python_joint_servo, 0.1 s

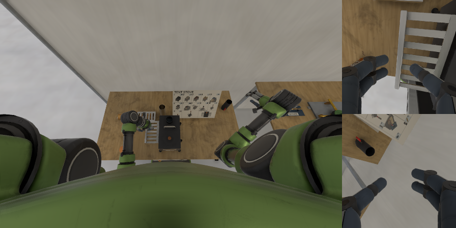R joints 46 8 118 0 -103 -79, 485 -514 443, 74 14 -66, 46 61 65, 40, tips 0 -29 146, 12 28 147, -12 28 146. L joints 2 -20 119 33 -98 93, 334 190 249, 1 13 -99, 0 -99 -13, 34, tips 0 26 145, 12 -25 147, -12 -25 147. Torso joints 738. Base. Head 0 66. Camera 92 -1 1070, 41 0 -91, 0 -100 0
right.servo_j([0.802, 0.148, 2.057, -0.002, -1.803, -1.383])
right.gripper.move(0.040)
right.move_thumb(0.000, -0.029, 0.146)
right.move_index(0.012, 0.028, 0.147)
right.move_middle(-0.012, 0.028, 0.146)
left.servo_j([0.040, -0.348, 2.073, 0.573, -1.716, 1.616])
left.gripper.move(0.034)
left.move_thumb(0.000, 0.026, 0.145)
left.move_index(0.012, -0.025, 0.147)
left.move_middle(-0.012, -0.025, 0.147)
torso.move(0.738)
base.move(0.000, 0.000, 0.000)
head.move(0.001, 1.149)

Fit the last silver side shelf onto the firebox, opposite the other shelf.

right.servo_j([0.801, 0.149, 2.056, -0.003, -1.803, -1.382])
right.move_index(0.012, 0.029, 0.147)
left.servo_j([0.064, -0.278, 2.031, 0.470, -1.759, 1.393])
left.gripper.move(0.035)
